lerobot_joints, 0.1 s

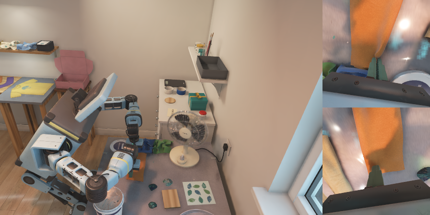R joints 124 40 -92 114 -92 86 -14, 474 -148 22, 0 3 -100, 100 -3 0, 0. L joints 124 25 -94 109 -98 81 -9, 480 46 15, 10 -8 -99, -99 8 -11, 3. Torso joints 267. Base. Camera 631 -1145 1129, 0 86 -52, 100 3 6
{"right_j1.pos": 124.3, "right_j2.pos": 39.9, "right_j3.pos": -92.4, "right_j4.pos": 114.1, "right_j5.pos": -91.8, "right_j6.pos": 85.6, "right_j7.pos": -13.9, "right_grip.pos": 0, "left_j1.pos": 124.4, "left_j2.pos": 24.7, "left_j3.pos": -94.1, "left_j4.pos": 109.4, "left_j5.pos": -98.0, "left_j6.pos": 81.3, "left_j7.pos": -9.2, "left_grip.pos": 3, "t1.pos": 266.6, "forward.pos": 0.0, "left.pos": 0.0, "turn_left.pos": 0.0}

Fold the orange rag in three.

{"right_j1.pos": 124.4, "right_j2.pos": 40.3, "right_j3.pos": -92.3, "right_j4.pos": 114.3, "right_j5.pos": -91.7, "right_j6.pos": 85.7, "right_j7.pos": -14.1, "right_grip.pos": 36, "left_j1.pos": 124.3, "left_j2.pos": 24.8, "left_j3.pos": -94.1, "left_j4.pos": 109.3, "left_j5.pos": -98.0, "left_j6.pos": 81.2, "left_j7.pos": -9.3, "left_grip.pos": 5, "t1.pos": 266.5, "forward.pos": 0.2, "left.pos": 0.0, "turn_left.pos": 0.0}
